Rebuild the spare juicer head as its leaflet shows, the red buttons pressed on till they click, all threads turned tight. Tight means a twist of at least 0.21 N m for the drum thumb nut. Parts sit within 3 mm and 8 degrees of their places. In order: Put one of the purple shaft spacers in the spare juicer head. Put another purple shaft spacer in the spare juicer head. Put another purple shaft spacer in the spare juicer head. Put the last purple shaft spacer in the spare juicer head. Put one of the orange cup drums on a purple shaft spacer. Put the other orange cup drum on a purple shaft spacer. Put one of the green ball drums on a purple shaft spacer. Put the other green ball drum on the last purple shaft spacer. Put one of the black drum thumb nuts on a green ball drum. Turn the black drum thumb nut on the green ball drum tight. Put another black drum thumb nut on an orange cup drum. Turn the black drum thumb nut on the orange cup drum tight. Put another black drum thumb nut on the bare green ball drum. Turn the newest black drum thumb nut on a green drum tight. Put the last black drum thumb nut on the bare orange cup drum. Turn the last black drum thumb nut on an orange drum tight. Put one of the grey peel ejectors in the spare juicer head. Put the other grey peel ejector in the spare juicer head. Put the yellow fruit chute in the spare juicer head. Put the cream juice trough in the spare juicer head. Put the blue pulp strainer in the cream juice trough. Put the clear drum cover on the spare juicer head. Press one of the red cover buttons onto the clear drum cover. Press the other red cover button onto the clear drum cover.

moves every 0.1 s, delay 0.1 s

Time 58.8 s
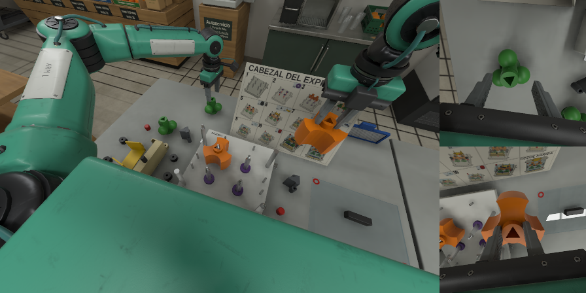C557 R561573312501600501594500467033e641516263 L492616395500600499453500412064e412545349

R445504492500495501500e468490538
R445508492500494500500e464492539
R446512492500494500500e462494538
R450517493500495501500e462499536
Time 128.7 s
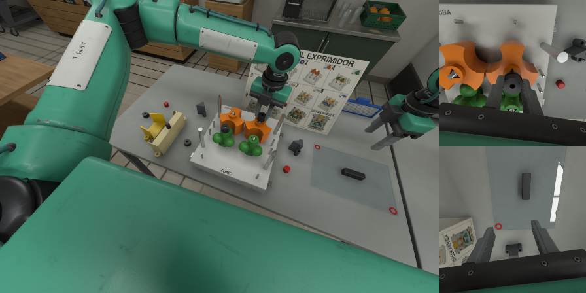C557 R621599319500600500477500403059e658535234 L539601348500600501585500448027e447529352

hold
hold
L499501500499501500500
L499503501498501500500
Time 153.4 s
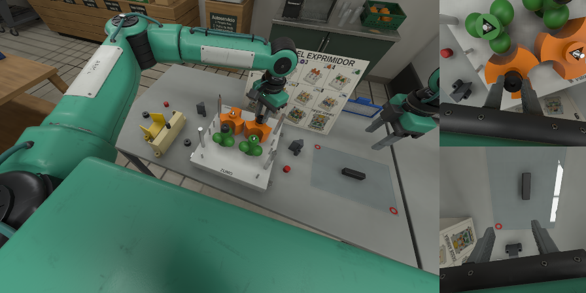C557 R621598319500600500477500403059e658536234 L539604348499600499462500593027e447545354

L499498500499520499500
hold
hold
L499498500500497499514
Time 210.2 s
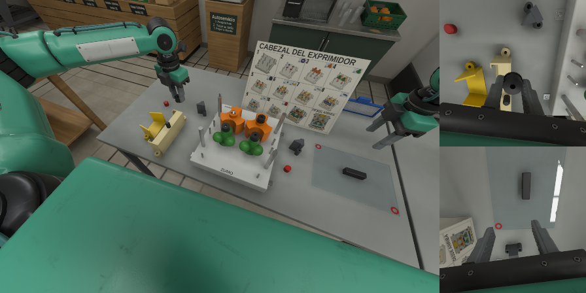C557 R621597319500600500477500403059e658535234 L465600371500600500589500455029e382543334

L551493485500473500500
L552494485500473499500
L552496485500474499500
L552497485500474500500e548492521
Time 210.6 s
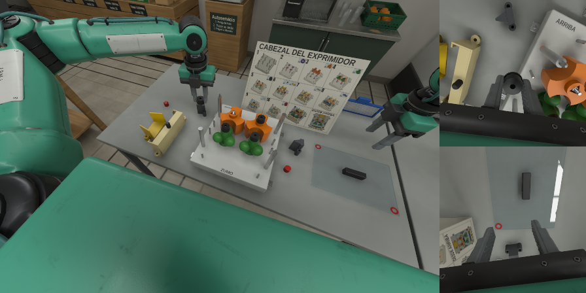C557 R621598319500600500477500403059e658535234 L488598365500600500600500494029e400540344

L550498485500474500500e546490517
L546500486500476499500
L535503489500481499500
L524504493500487500500
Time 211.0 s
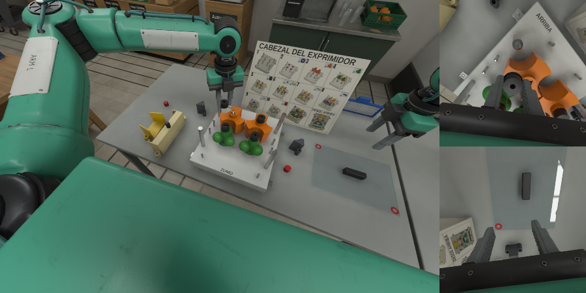C557 R621597319500600500477500403059e658535234 L509598359500600500595500530029e418537350

L511503496501494500500
L502501498501498499500
hold
hold
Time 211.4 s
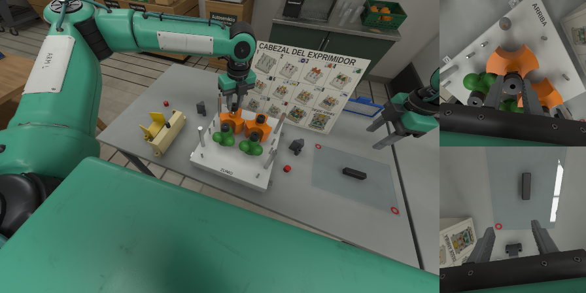C557 R621597319500600500477500403059e658535234 L514599358500600501592500538029e421537351

hold
hold
L498499500
hold
hold
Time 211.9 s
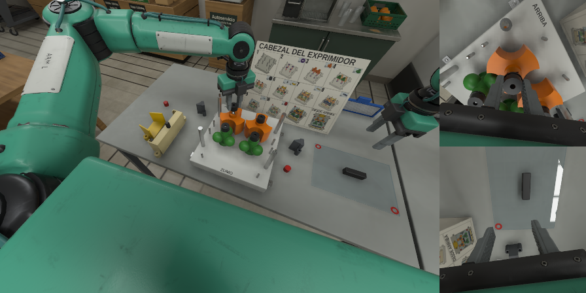C557 R621597319500600500477500403059e658535234 L514599358500600501592500538029e421537351

hold
L500503500
L500508500
L500510499499500500500
L499509499
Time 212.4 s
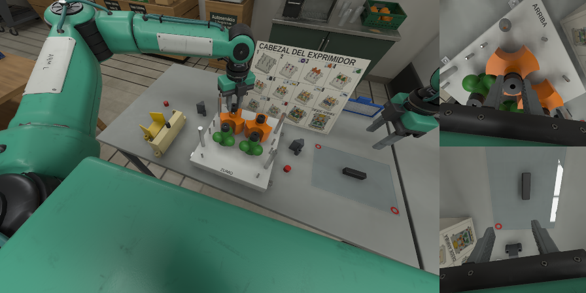C557 R621597319500600500477500403059e658535234 L514601358500600500592500538029e421539351

L499506499
hold
hold
hold
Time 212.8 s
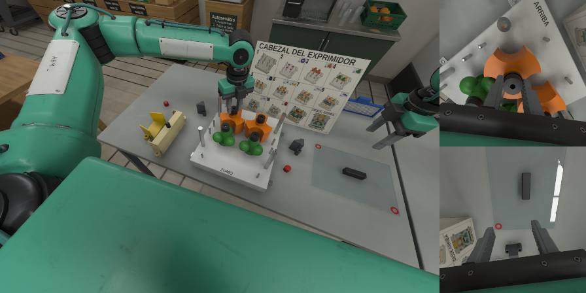C557 R621597319500600500477500403059e658535234 L514603358500600500592500538029e422540352

L499501499500523500500
L499501499500545500500e501503501
L499501499500553499500
L499501499500554499500
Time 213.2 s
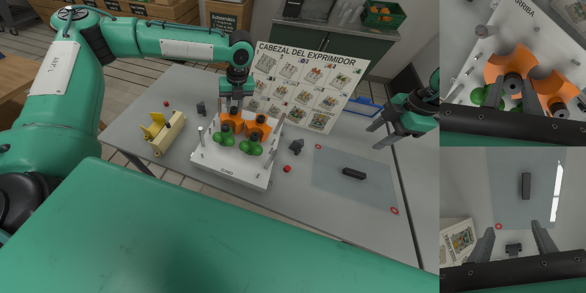C557 R621598319500600500477500403059e658535234 L514604358500600500599500487029e421541352

L499501499500555499500e499503500
L499501499500555499500
L499501499500554499500
L499500499500554499500
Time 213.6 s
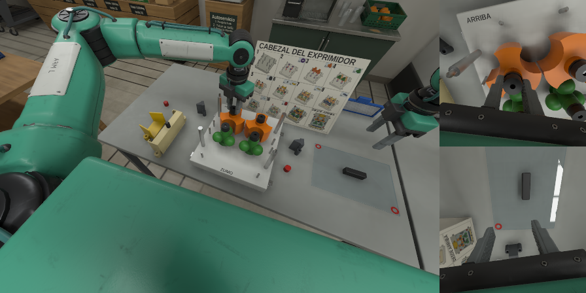C557 R621597319500600500477500403059e658535234 L514603358500600500559500419029e421542352

L499500499500555499500e501505501
L499500499500554499500
L499500499500554499500e500502500
L499500499500553499500
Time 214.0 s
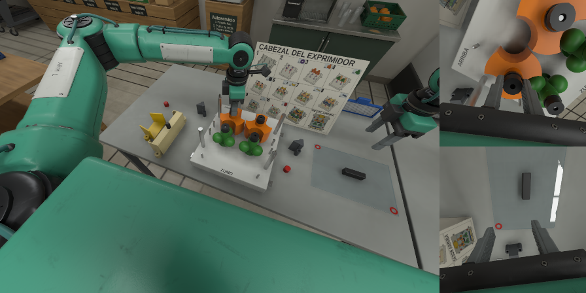C557 R621598319500600500477500403059e658535234 L514604358500600500481500402029e421544352

L499500499500554500500
L499500499500554500500e502505501
L499500499500554499500
L499500500500554500500e500502500
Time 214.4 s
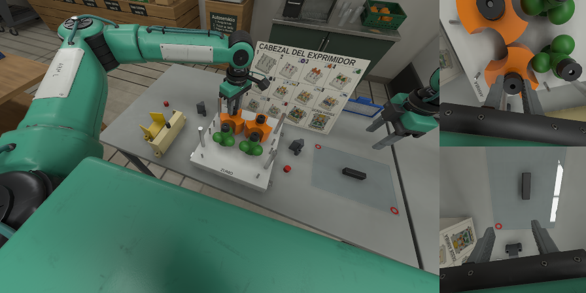C557 R621598319500600500477500403059e658535234 L514604358500600500416500446029e421546352

L499500500500554500500
L499500500500554499500
L499500500500554499500e501504501
L499500500500553500500
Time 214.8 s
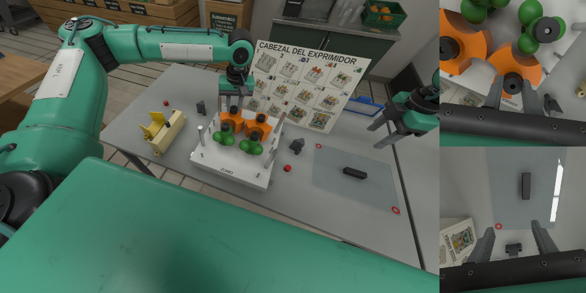C557 R621597319500600500477500403059e658535234 L514604358500600500403500525029e421547352

L499500499500553499500
L499500499500554499500e501504500
L499500499500554500500
L499500499500550500500e500500500
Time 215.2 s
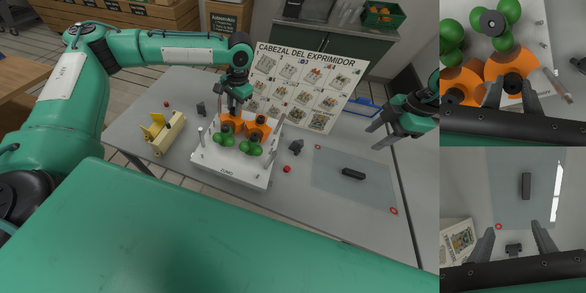C557 R621598319500600500477500403059e658535234 L514604358500600500451499587029e421548352

L499500500500531499500
L499500500500511500500
hold
hold
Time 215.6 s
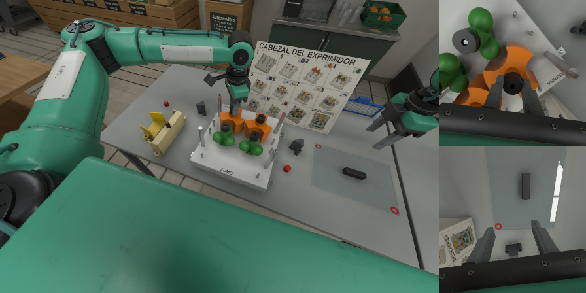C557 R621597319500600500477500403059e658535234 L514604358500600500477500597029e421547352

L499500499500497500512
L499500499500491500500
L499499500500473500500
L499498499500455500500
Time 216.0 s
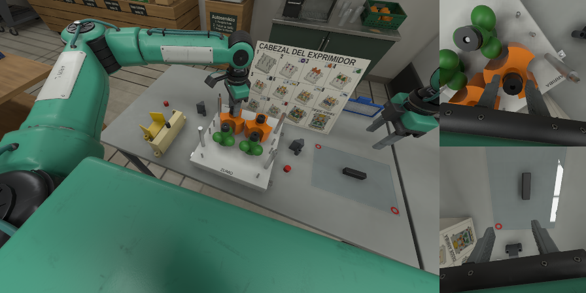C557 R621597319500600500477500403059e658535234 L514604358500600500459500591041e421547352

L499499499500447500500e500497500
L499499499500446500500
L499499499500446500500
L499500499500446500500e500498500
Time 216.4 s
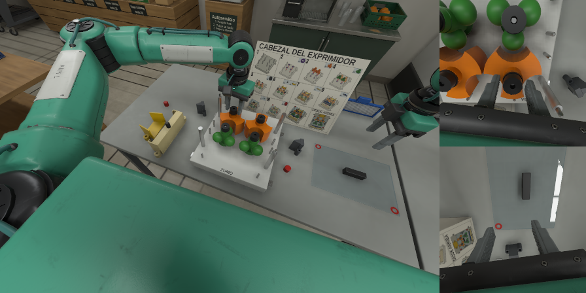C557 R621597319500600500477500403059e658535234 L514604358500600500406500533041e421546352

L499499500500447500500
L499498499500447500500
L499499499500446500500e500497500
L498500499500446501500
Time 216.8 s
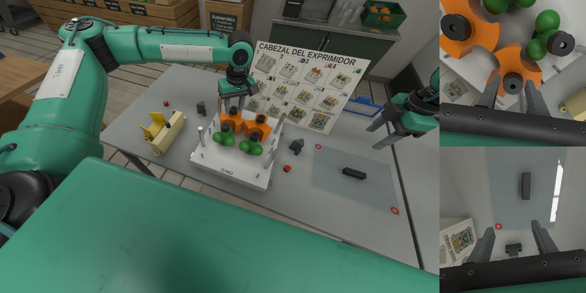C557 R621597319500600500477500403059e658535234 L514604358500600500411500454041e421545352

L499499499500446501500
L499500499500446500500e501498500
L499499500500446500500
L499499500500446500500
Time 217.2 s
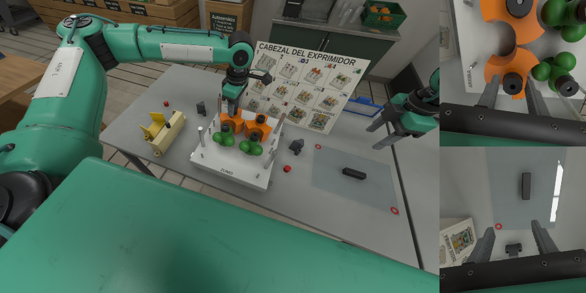C557 R621597319500600500477500403059e658535234 L514604358500600500472500404041e421544352

L499499499500446500500e501497500
L499499499500446500500
L499499499500446500500
L499500499500446500500e501497500
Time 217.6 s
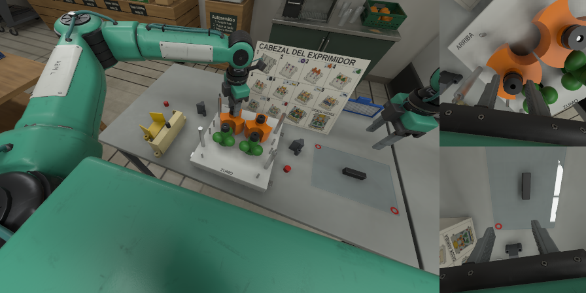C557 R621597319500600500477500403059e658535234 L514604358500600500551500414041e421543352

L499499499500446500500
L499499499500446500500
L499499499500446500500e501497500
L499499500500446500500
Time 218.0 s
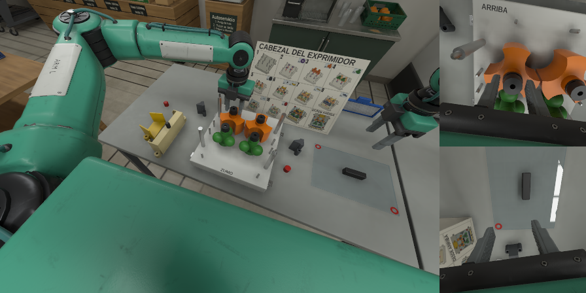C557 R621598319500600500477500403059e658535234 L514604358500600500598500478041e421541352

L499499500500446500500e502497500
L499500499500446500500
L499499499500446500500e500494499
L498499499500447500500
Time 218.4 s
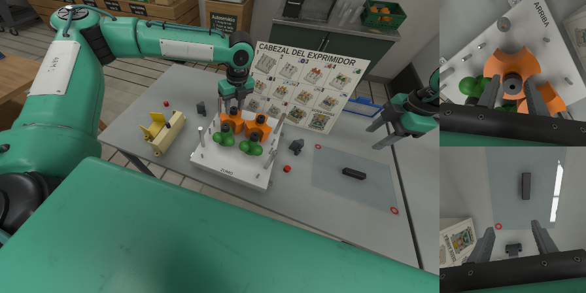C557 R621597319500600500477500403059e658535234 L514604358500600500583500556041e422539351

L499499499500446500500
L499499499500450500500
L499500499500469500500e501496500
L499499499500489500500
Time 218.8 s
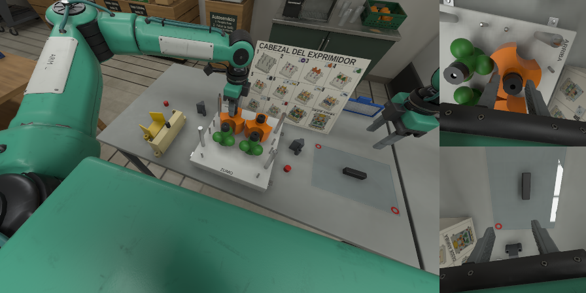C557 R621597319500600500477500403059e658535234 L514604358500600500530500595041e422537351

L499499499
hold
L499499500500501500460
L499499500500503500500
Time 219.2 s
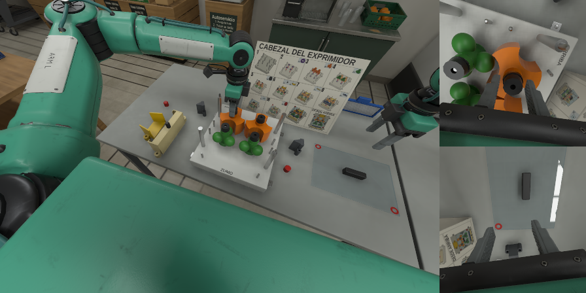C557 R621597319500600500477500403059e658535234 L514604358500600500528500596036e422537351

L499499499500509499500
L499499499500527499500
L499499499500545500500
L499499499501552500500e501504501
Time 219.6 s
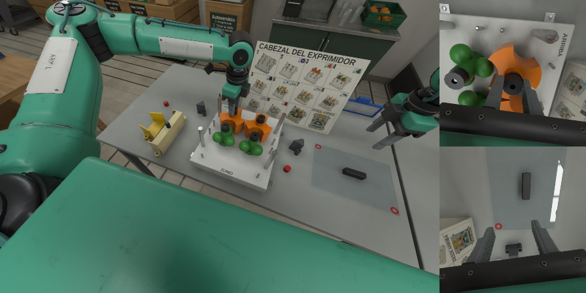C557 R621597319500600500477500403059e658535234 L514604358500600500563500578028e422539351

L499499499500553499500
L499499499500554499500
L499499499500554499500e501505501
L499499499500555499500
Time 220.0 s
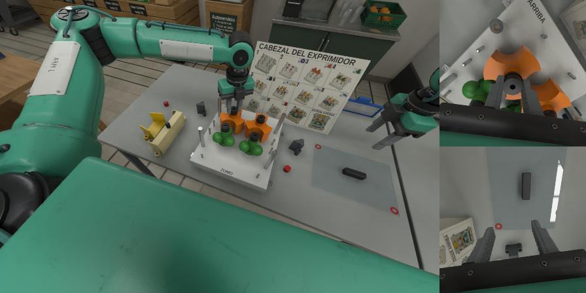C557 R621598319500600500477500403059e658535233 L514604358500600500600500508028e421541352

L499499499500554499500
L499499499500554499500e500503500
L499499499500554499500
L499499499500554500500
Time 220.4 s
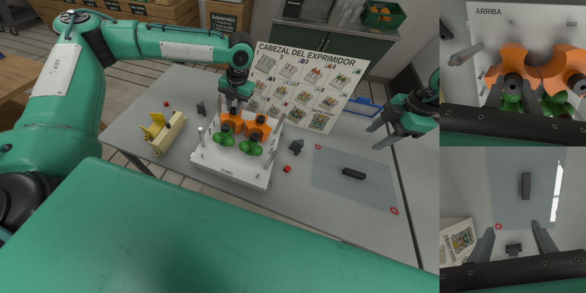C557 R621598319500600500477500403059e658535234 L514604358500600500574500433028e421542352

L498499499500554500500e502505501
L498499499500554500500
L498499499500554500500e500502500
L498499499500554500500
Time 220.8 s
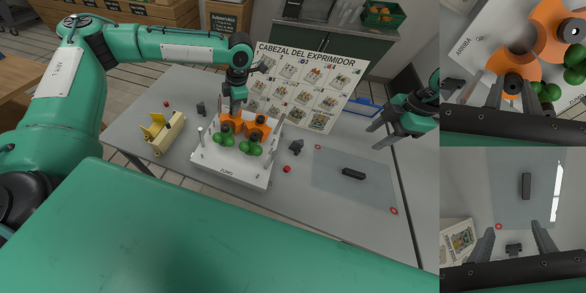C557 R621598319500600500477500403059e658535234 L514604358500600500502500400028e421543352

L498499499500554500500
L498499500500554500500e502504501
L498499500500554500500
L498499500500554500500e500501500
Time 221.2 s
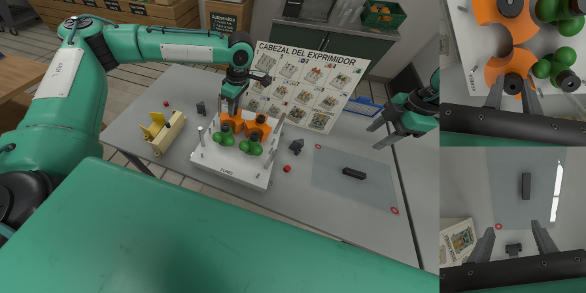C557 R621598319500600500477500403059e658535234 L514604358500600500429500430028e421546352

L499499500500554500500
L499499500500554500500
L499498500500554499500e502503501
L499498500500554499500
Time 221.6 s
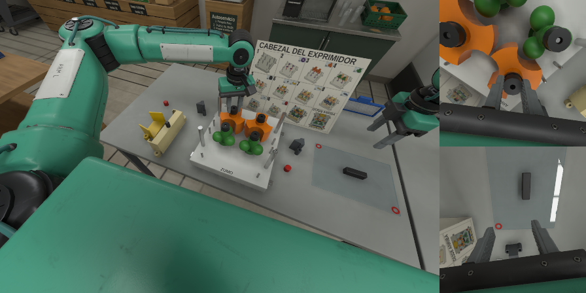C557 R621597319500600500477500403059e658535234 L514604358500600500400500504028e421546352

L499498500500554499500
L499498500500554499500e501501500
L499498500500555499500
L499498500500554499500
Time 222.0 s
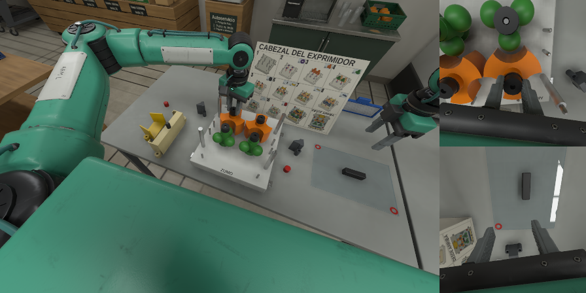C557 R621598319500600500477500403059e658535234 L514604358499600500434500575028e421547352

L499498500500550499500e499501500
L499498500500531499500
L499498500500512500500
hold
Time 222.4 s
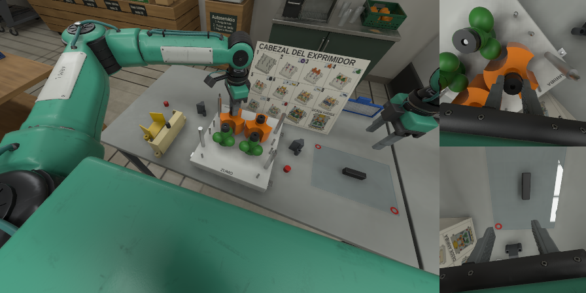C557 R621598319500600500477500403059e658535234 L514604358500600500478500597028e421547352

hold
L499498500500496500513
L499498500500490500500
L499499499500473500500
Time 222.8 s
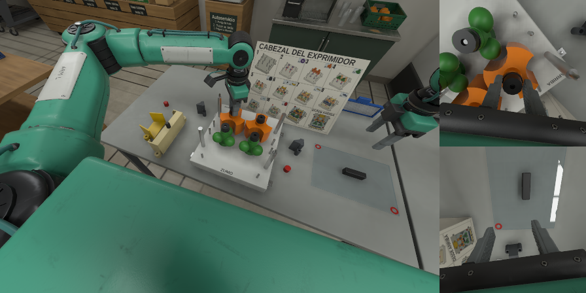C557 R621598319500600500477500403059e658535234 L514604358500600500471500596041e421547352

L499500498500456500500
L499499499500448500500e501498500
L499499499500446500500
L499499499500446500500
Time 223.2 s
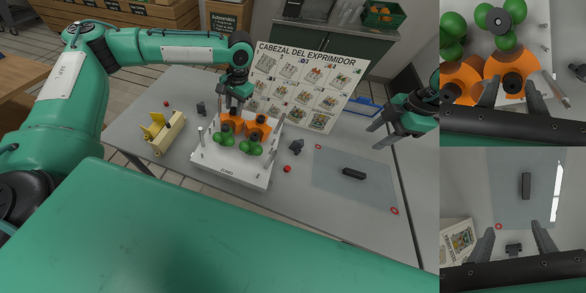C557 R621598319500600500477500403059e658535234 L514604358500600500415500552041e421547352

L499500499500446500500e501497500
L499499499500446500500
L499499499500446500500
L499499499500446501500e501497500
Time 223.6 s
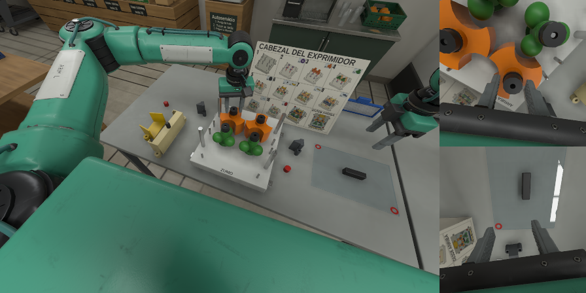C557 R621598319500600500477500403059e658535234 L514604358500600500403500474041e421546352

L499499500500446501500
L499499500500446500500
L499499499500446500500e500496500
L498499499500446500500
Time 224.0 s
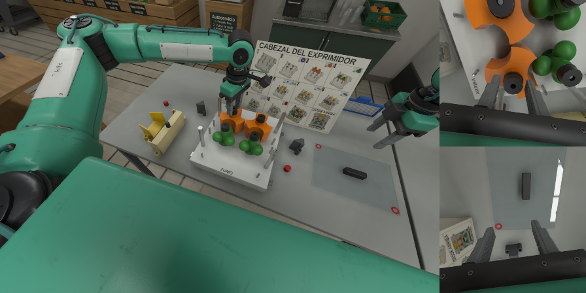C557 R621597319500600500477500403059e658535234 L514604358500600500453500412041e421544352

L499499499500446500500
L499500499500446500500e501498500
L499499500500446500500
L499499499500446500500
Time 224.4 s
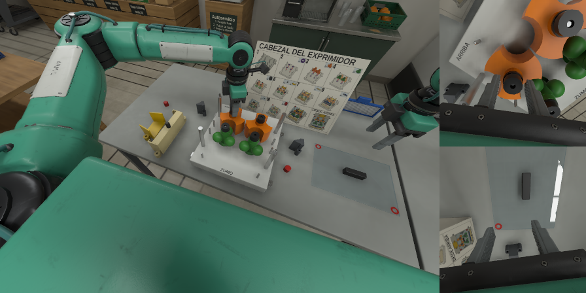C557 R621597319500600500477500403059e658535234 L514604358500600500532500405041e421543352

L499499499499446500500e501496500
L499499499500447500500
L499499499500446500500
L499500499500446500500
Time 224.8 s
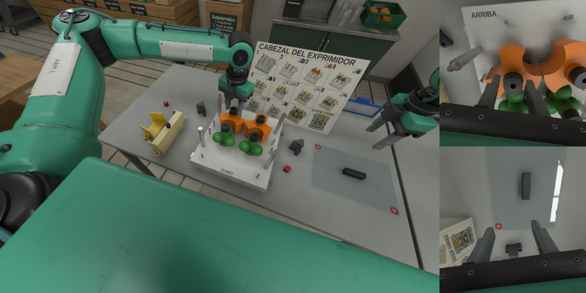C557 R621598319500600500477500403059e658535234 L514604358500600500591500459041e421542352

L499499500500446500500e502496500
L499499499500446500500
L499499499500446500500
L499500499500446500500e503497500
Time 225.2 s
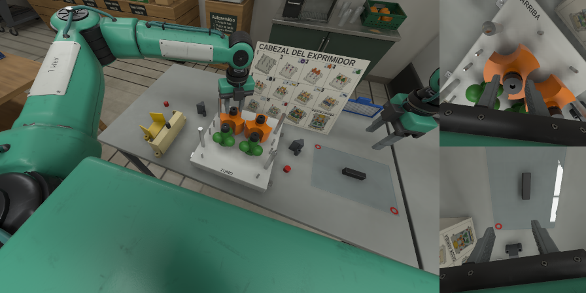C557 R621598319500600500477500403059e658535234 L514604358500600500593500538041e421541352

L499499500500446500500
L499499499500446500500e500494499
L499499499500450500500
L499499499500469500500
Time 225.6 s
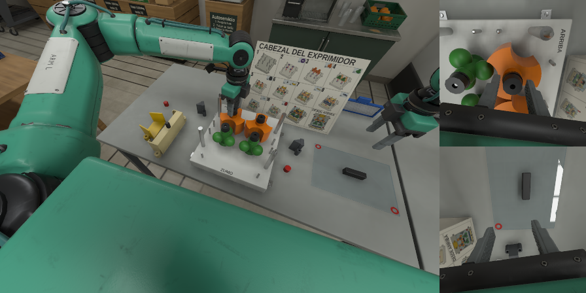C557 R621597319500600500477500403059e658535234 L514603358500600500538500593041e422537351

hold
hold
L499499499500500500500
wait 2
L499499500500503500460
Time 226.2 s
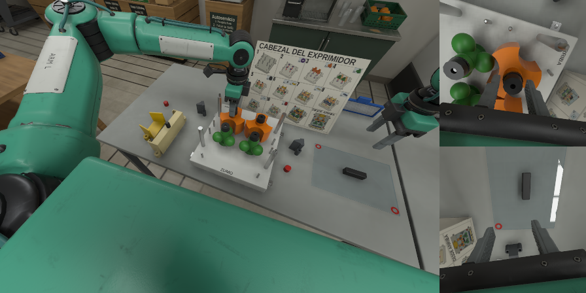C557 R621597319500600500477500403059e658535234 L514604358500600500529500596041e422537351

L499499500500509500500
L499500499500527499500
L499500499500544499500e500504501
L499500499500552500500
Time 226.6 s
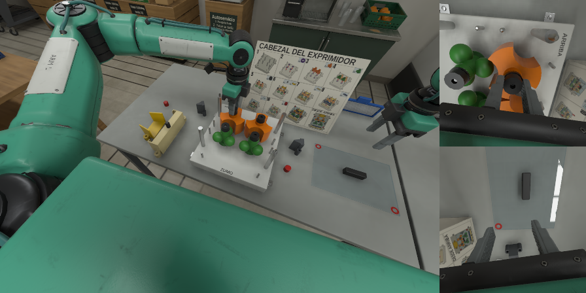C557 R621597319500600500477500403059e658535234 L514604358500600500562500578028e422539351

L499500499500555500500
L499499499500555499500e499504500
L499499499500554499500
L499499499500553500500
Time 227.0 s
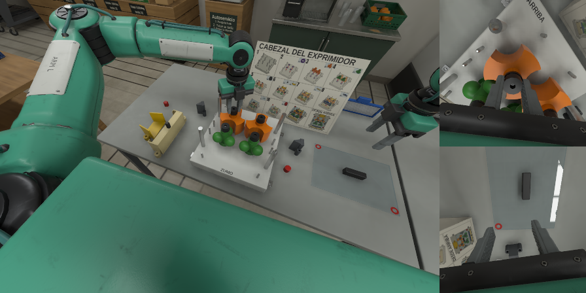C557 R621597319500600500477500403059e658535234 L514603358500600500600500508027e421540351

L499499500500554500500e501503501
L499499500500555499500
L499499500500554499500
L499499500500553499500e502505501
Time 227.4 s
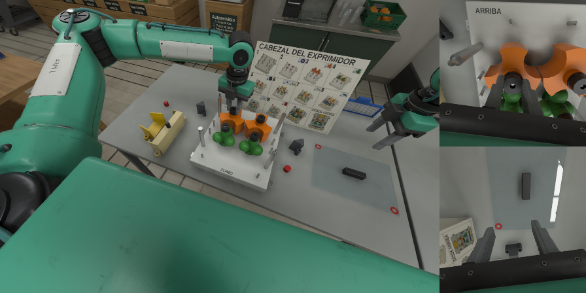C557 R621597319500600500477500403059e658535234 L514604358500600500574500433027e421542352

L499499499500554499500
L499499499500554499500
L499499499500554499500e500503500
L499499499500554499500
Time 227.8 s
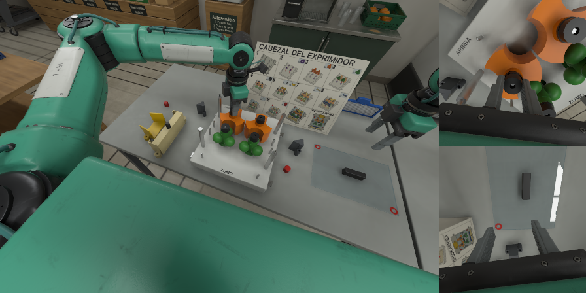C557 R621598319500600500477500403059e658535234 L514604358499600500502500400027e421544352

L499499499500554499500
L499499499499554499500e499503500
L499499499499554499500
L499499499500554499500
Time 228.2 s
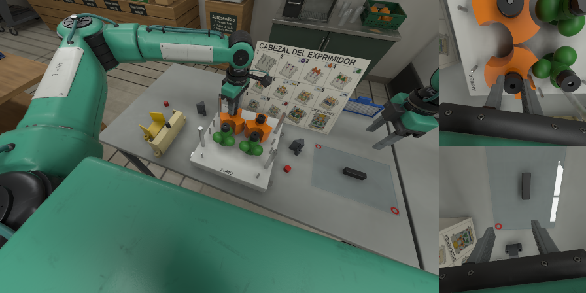C557 R621597319500600500477500403059e658535234 L514603358500600500429500430027e421544352

L499499499500554500500e502504501
L499499499500554500500
L499499499500554499500e500501500
L499499499499554500500
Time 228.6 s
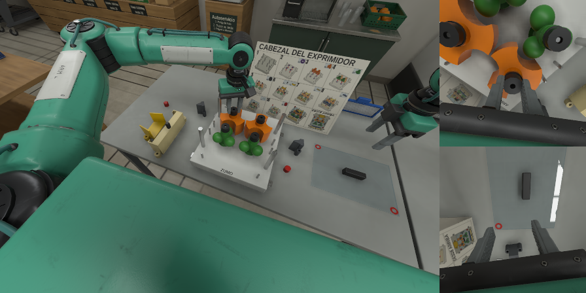C557 R621598319500600500477500403059e658535234 L514604358500600500400500504027e421546352

L499499499500554500500
L499499499500554499500e500502500
L499499499500554499500
L499498499500554499500
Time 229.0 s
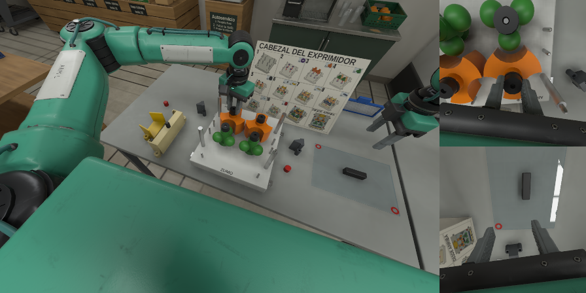C557 R621597319500600500477500403059e658535234 L514604358500600500434499575027e421546352

L499498499500550499500
L499498499499531499500
hold
hold
